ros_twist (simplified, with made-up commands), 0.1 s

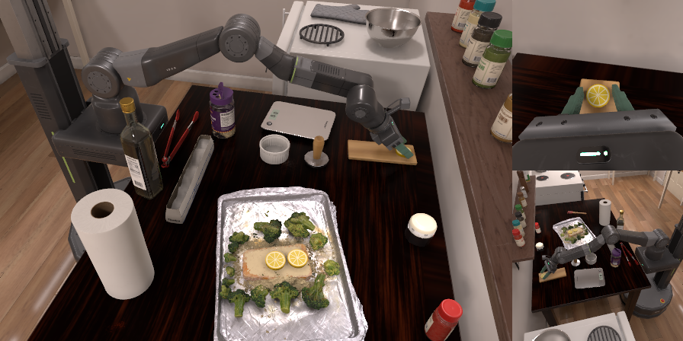R 971 29 33, 70 18 -69, 25 -97 0, 53. Base. Camera 734 -954 786, -16 71 -68, 98 22 0

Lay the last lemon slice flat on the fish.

twist: {linear: {x: 0.000, y: 0.003, z: -0.012}, angular: {x: -0.01, y: 0.04, z: 0.00}}
gripper: {position: 0.050}
cmd_vel: {linear: {x: 0.000, y: 0.000}, angular: {z: 0.00}}
